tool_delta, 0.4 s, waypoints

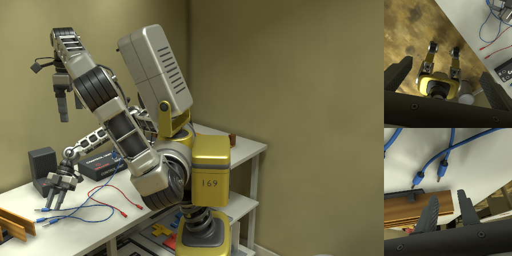R -533 815 1314, -24 74 -62, 93 0 -36, 31. L -353 366 1109, 0 100 0, 8 0 100, 110. Base. Camera 1688, 0 35 94, 100 0 0

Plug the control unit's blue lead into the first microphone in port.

R539502542501500502501 L500500500 B500500500
